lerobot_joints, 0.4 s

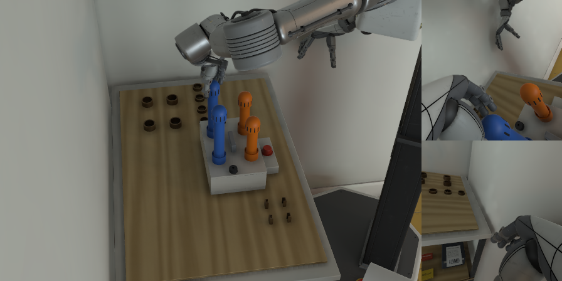R joints -42 19 -27 131 -4 -44 35, 275 -204 900, 5 33 -94, 99 -11 1, 104, tips 9 -10 133, 25 112 135, 7 113 135, -11 113 131. L joints 60 83 -84 125 105 -36 -50, 471 284 1066, 2 3 -100, -2 100 3, 62, tips 12 -12 134, 26 -89 136, 7 -90 135, -11 -44 68. Torso joints 938. Base. Camera -49 1509 2079, 29 -68 -68, -92 -39 -1
{"right_j1.pos": -41.9, "right_j2.pos": 18.7, "right_j3.pos": -26.5, "right_j4.pos": 131.0, "right_j5.pos": -3.8, "right_j6.pos": -43.8, "right_j7.pos": 34.9, "right_grip.pos": 100, "right_thumb_x.pos": 8.8, "right_thumb_y.pos": -10.0, "right_thumb_z.pos": 133.1, "right_index_x.pos": 24.9, "right_index_y.pos": 112.3, "right_index_z.pos": 134.9, "right_middle_x.pos": 6.5, "right_middle_y.pos": 112.7, "right_middle_z.pos": 135.3, "right_ring_x.pos": -11.4, "right_ring_y.pos": 113.1, "right_ring_z.pos": 131.3, "left_j1.pos": 60.1, "left_j2.pos": 83.0, "left_j3.pos": -84.2, "left_j4.pos": 125.3, "left_j5.pos": 105.3, "left_j6.pos": -36.1, "left_j7.pos": -50.4, "left_grip.pos": 59, "left_thumb_x.pos": 12.3, "left_thumb_y.pos": -12.0, "left_thumb_z.pos": 133.6, "left_index_x.pos": 25.7, "left_index_y.pos": -89.5, "left_index_z.pos": 135.5, "left_middle_x.pos": 6.6, "left_middle_y.pos": -90.1, "left_middle_z.pos": 135.0, "left_ring_x.pos": -10.7, "left_ring_y.pos": -43.8, "left_ring_z.pos": 67.5, "t1.pos": 937.8, "forward.pos": 0.0, "left.pos": 0.0, "turn_left.pos": 0.0}

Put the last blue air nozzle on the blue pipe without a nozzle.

{"right_j1.pos": -41.9, "right_j2.pos": 18.7, "right_j3.pos": -26.5, "right_j4.pos": 131.0, "right_j5.pos": -3.8, "right_j6.pos": -43.8, "right_j7.pos": 34.9, "right_grip.pos": 100, "right_thumb_x.pos": 8.8, "right_thumb_y.pos": -9.9, "right_thumb_z.pos": 133.1, "right_index_x.pos": 24.9, "right_index_y.pos": 112.2, "right_index_z.pos": 134.9, "right_middle_x.pos": 6.5, "right_middle_y.pos": 112.7, "right_middle_z.pos": 135.4, "right_ring_x.pos": -11.4, "right_ring_y.pos": 113.0, "right_ring_z.pos": 131.4, "left_j1.pos": 60.1, "left_j2.pos": 83.0, "left_j3.pos": -84.2, "left_j4.pos": 125.2, "left_j5.pos": 105.5, "left_j6.pos": -36.2, "left_j7.pos": -50.6, "left_grip.pos": 77, "left_thumb_x.pos": 10.8, "left_thumb_y.pos": -3.4, "left_thumb_z.pos": 133.6, "left_index_x.pos": 25.6, "left_index_y.pos": -98.5, "left_index_z.pos": 135.5, "left_middle_x.pos": 6.6, "left_middle_y.pos": -98.7, "left_middle_z.pos": 135.0, "left_ring_x.pos": -10.7, "left_ring_y.pos": -43.6, "left_ring_z.pos": 70.5, "t1.pos": 937.8, "forward.pos": -0.1, "left.pos": 0.1, "turn_left.pos": 0.0}
